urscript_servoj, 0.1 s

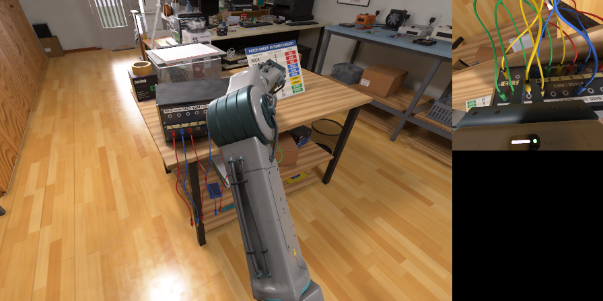R joints -17 40 -49 76 52 54 -45, 739 -112 884, 51 4 -86, -6 100 1, 13. Torso joints 293. Base. Head -11 39. Camera 8 134 1315, 76 -15 -63, -19 -98 0
servoj([-0.2902, 0.6936, -0.8563, 1.3199, 0.9016, 0.9463, -0.7785])
rq_move(226)
set_torso([0.293])
set_base([0.000, 0.000, 0.0000])
set_head([-0.1896, 0.6801])

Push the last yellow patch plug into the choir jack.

servoj([-0.2832, 0.7004, -0.8496, 1.3104, 0.9040, 0.9444, -0.7865])
rq_move(255)
set_base([0.000, 0.000, -0.0001])
